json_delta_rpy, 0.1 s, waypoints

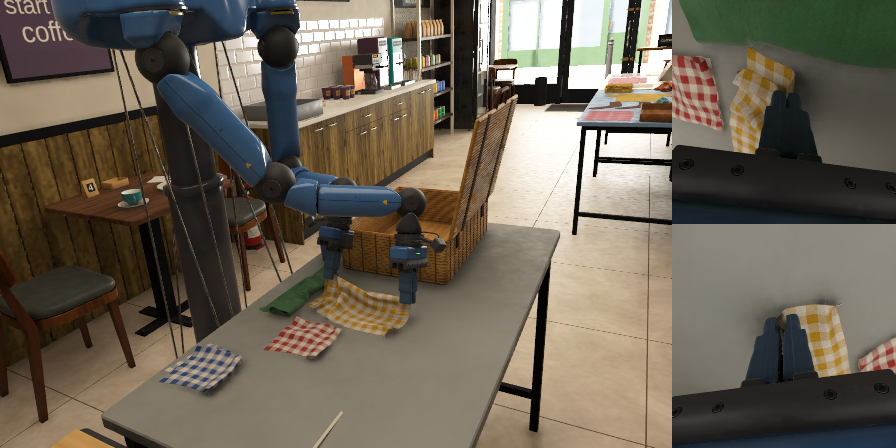R 570 -55 859, 8 -33 -94, -16 -94 31, 8. L 334 -13 861, -2 -43 -90, 16 89 -42, 2. Base. Camera 996 -1052 1451, -49 80 -34, 87 49 -7

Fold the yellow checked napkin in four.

{"right": {"position": {"x": 0.3, "y": 11.5, "z": -13.8}, "rotation": {"roll": 0.1, "pitch": 0.1, "yaw": -0.3}, "grip": 0.05}, "left": {"position": {"x": 0.0, "y": 8.9, "z": -15.1}, "rotation": {"roll": 0.8, "pitch": 0.0, "yaw": 1.0}, "grip": 0.03}, "base": {"forward": 0.0, "left": -0.3, "turn_left": 0.0}}
